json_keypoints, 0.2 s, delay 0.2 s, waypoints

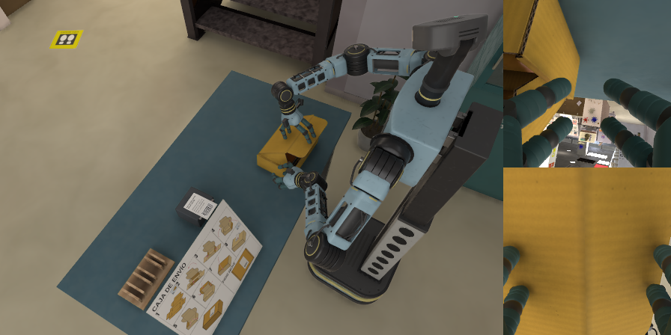R 423 6 963, -40 0 -92, -92 0 40, 104, tips 19 -60 131, 19 60 131, -19 60 131, -19 -59 131. L 413 171 896, 75 -19 -63, 13 98 -14, 24, tips 18 20 131, 19 -20 131, -19 -20 131, -19 20 131. Base. Camera 58 837 2121, 32 -43 -84, -83 -55 -4
{"right": {"points": [470.5, 6.2, 1073.1, 479.5, 6.1, 938.2, 365.6, 6.4, 987.9], "thumb": [18.7, -60.4, 130.9], "index": [18.6, 60.0, 131.1], "middle": [-18.6, 59.8, 131.3], "ring": [-18.6, -59.2, 130.7]}, "left": {"points": [323.0, 193.8, 971.6, 415.8, 192.5, 892.5, 409.9, 149.1, 898.6], "thumb": [18.5, 20.3, 130.8], "index": [18.6, -20.1, 131.2], "middle": [-18.6, -20.3, 131.1], "ring": [-18.6, 19.9, 130.8]}, "base": [0.0, 0.0, 0.000]}

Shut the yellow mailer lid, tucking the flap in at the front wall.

{"right": {"points": [470.0, 5.0, 1072.5, 478.9, 5.8, 937.8, 365.5, 6.2, 987.0], "thumb": [18.7, -61.0, 130.8], "index": [18.6, 59.4, 131.4], "middle": [-18.6, 59.5, 131.4], "ring": [-18.6, -60.1, 131.2]}, "left": {"points": [369.2, 213.1, 987.4, 432.4, 197.4, 884.2, 427.0, 155.2, 896.9], "thumb": [18.5, 20.5, 130.8], "index": [18.6, -21.1, 131.4], "middle": [-18.6, -20.4, 131.4], "ring": [-18.6, 20.0, 130.7]}, "base": [0.4, -0.3, 0.000]}
